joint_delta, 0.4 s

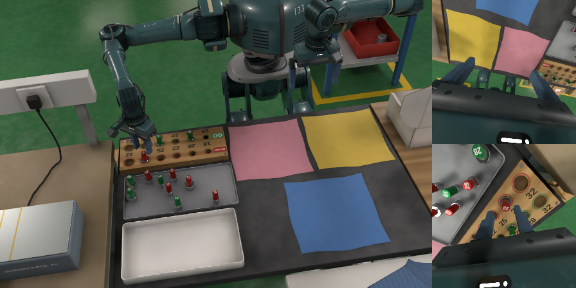R joints 106 96 -110 107 -93 87 -129, 337 -497 85, 0 0 -100, -63 -77 0, 40. L joints 119 17 -91 88 -62 98 -107, 416 23 315, 0 0 -100, 0 -100 0, 110. Torso joints 368. Base. Camera 1358 -334 1097, -70 5 -72, 15 99 -7

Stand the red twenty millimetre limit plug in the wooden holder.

R525385468481534485588500 L499501498504499496501500 T503 B500500500
